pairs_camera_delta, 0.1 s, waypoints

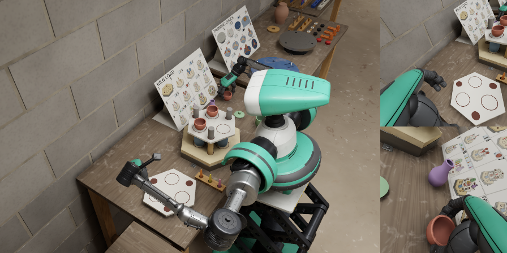R 218 -186 2074, 2 73 68, -90 31 -30, 50, tips 15 13 124, 24 77 125, 6 78 125, -10 40 61, -21 39 55. L -160 191 1299, 32 59 74, 43 60 -67, 72, tips 15 -3 124, 24 -90 125, 6 -90 125, -10 -40 66, -21 -39 60. Base. Camera 1322, -1 -73 -68

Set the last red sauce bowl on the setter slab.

R: position x=-1 y=-8 z=-11 rotation rx=-0.1 ry=+0.0 rz=+0.4 grip=-15 thumb thumb_x=+1 thumb_y=+15 thumb_z=-2 index index_x=-1 index_y=-8 index_z=-1 middle middle_x=+0 middle_y=-8 middle_z=-2 ring ring_x=+0 ring_y=+1 ring_z=-2 little little_x=+0 little_y=+0 little_z=-1 | L: position x=+0 y=+0 z=+0 grip=+1 thumb thumb_x=+0 thumb_y=+1 thumb_z=+0 index index_x=+0 index_y=+1 index_z=+0 middle middle_x=+0 middle_y=+1 middle_z=+0 ring ring_x=+0 ring_y=+0 ring_z=+0 little little_x=+0 little_y=+0 little_z=+0 | base forward=+0 left=+0 turn_left=+0.0
